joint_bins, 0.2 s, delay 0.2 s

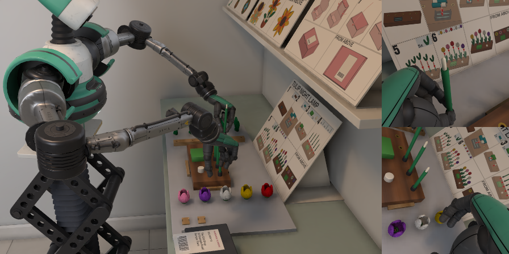R joints 75 67 -77 111 89 -52 -12, 473 -188 155, 0 0 -100, 62 79 0, 47, tips 15 16 125, 24 77 125, 6 78 126, -10 40 66, -21 39 59. L joints 98 69 -120 106 83 -18 47, 506 203 99, -3 -52 -85, -100 5 0, 0, tips 15 -38 124, 17 -57 125, 7 -44 65, -10 -41 58, -21 -41 52. Torso joints 319. Base. Camera 456 -1187 723, -5 91 -40, 100 4 -2

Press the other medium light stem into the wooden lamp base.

128 128 128 129 128 128 128 125 128 128 128 128 128 128 128 128 128 128 128 128 128 128 128 117 122 137 139 92 118 165 1 128 128 128 128 128 128 128 128 128 128 128 128 128 128 128 128 128 128 128
